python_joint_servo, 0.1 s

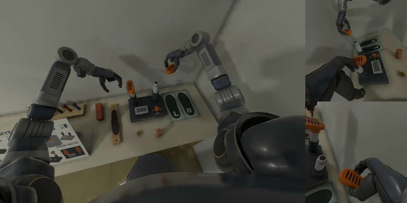R joints 40 67 -49 65 67 -80 -28, 628 -265 303, -1 0 -100, 79 62 0, 41, tips 15 17 124, 24 74 125, 6 73 126, -10 43 56, -22 42 51. L joints 32 67 -56 70 88 -89 -37, 538 113 300, -18 -7 -98, -33 94 0, 58, tips 15 -10 125, 24 -84 126, 6 -83 125, -10 -40 65, -22 -40 59. Torso joints 634. Base. Camera 104 -17 743, 54 -13 -83, -23 -97 0
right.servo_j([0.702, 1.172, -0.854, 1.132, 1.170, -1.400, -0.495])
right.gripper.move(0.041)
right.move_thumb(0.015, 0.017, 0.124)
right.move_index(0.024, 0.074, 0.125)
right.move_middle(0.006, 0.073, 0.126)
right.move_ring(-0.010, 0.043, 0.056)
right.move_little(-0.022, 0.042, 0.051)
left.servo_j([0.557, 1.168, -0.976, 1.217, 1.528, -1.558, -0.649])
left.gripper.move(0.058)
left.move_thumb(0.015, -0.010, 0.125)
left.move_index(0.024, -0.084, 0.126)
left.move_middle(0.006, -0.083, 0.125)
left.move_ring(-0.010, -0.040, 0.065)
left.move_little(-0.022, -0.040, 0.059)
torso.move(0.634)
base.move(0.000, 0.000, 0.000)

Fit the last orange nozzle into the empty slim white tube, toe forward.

right.servo_j([0.685, 1.169, -0.849, 1.152, 1.218, -1.444, -0.572])
right.gripper.move(0.027)
right.move_thumb(0.018, 0.053, 0.113)
right.move_index(0.023, 0.057, 0.121)
right.move_middle(0.006, 0.056, 0.120)
right.move_little(-0.021, 0.042, 0.051)
left.servo_j([0.651, 1.116, -0.964, 1.292, 1.512, -1.564, -0.516])
left.gripper.move(0.059)
left.move_thumb(0.015, -0.011, 0.125)
left.move_middle(0.006, -0.084, 0.125)
left.move_little(-0.021, -0.040, 0.060)
